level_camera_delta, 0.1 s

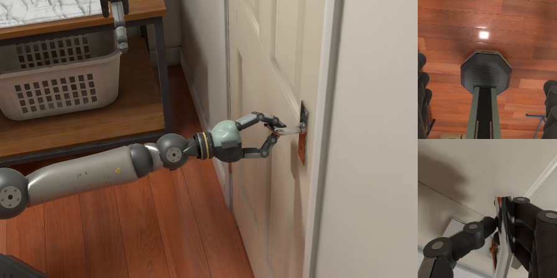R 110 1006 1143, 98 0 21, -12 -81 58, 0, tips 0 1 140, 23 17 147, 0 16 146, -23 13 145. L -232 835 1322, 0 100 0, 21 0 -98, 126, tips 0 76 145, 23 -74 147, 0 -74 147, -23 -74 147. Camera 1974, -3 66 75, 100 4 0

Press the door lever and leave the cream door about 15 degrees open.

R499511489491500499500t500514490i500483494m500485494r500487495 L500500500500500500500
